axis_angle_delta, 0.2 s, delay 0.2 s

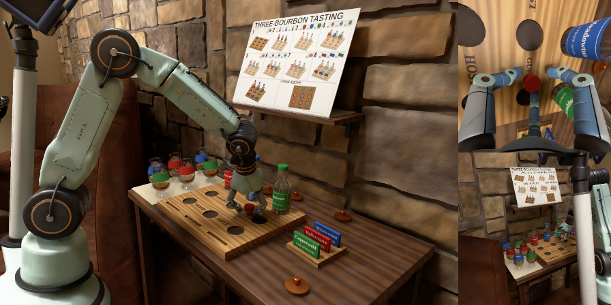R 441 -133 55, 31 23 -92, 88 -43 19, 47, tips 0 -32 146, 27 16 146, -28 15 147. Base. Camera -148 -772 486, 60 75 -29, 78 -63 -1

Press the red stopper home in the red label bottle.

position: -0.3 -0.3 -0.2; rotation: -0.57 0.82 -0.07 12.5; gripper: 4.7; thumb: 0.0 0.0 0.0; index: 0.1 -0.1 0.0; middle: 0.0 0.0 0.0
